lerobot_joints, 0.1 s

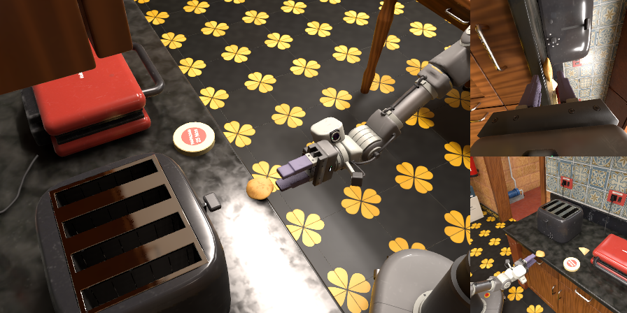R joints 68 118 48 92 55 35 -92, 526 53 12, 69 72 -1, 0 1 100, 34. Torso joints 217. Camera 436 650 758, 21 -63 -75, -95 -32 0
{"j1.pos": 68.1, "j2.pos": 117.7, "j3.pos": 47.6, "j4.pos": 92.2, "j5.pos": 55.2, "j6.pos": 35.0, "j7.pos": -92.2, "grip.pos": 36, "t1.pos": 216.9}

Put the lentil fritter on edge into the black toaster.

{"j1.pos": 67.0, "j2.pos": 117.4, "j3.pos": 47.1, "j4.pos": 91.9, "j5.pos": 57.9, "j6.pos": 36.0, "j7.pos": -93.5, "grip.pos": 36, "t1.pos": 217.0}
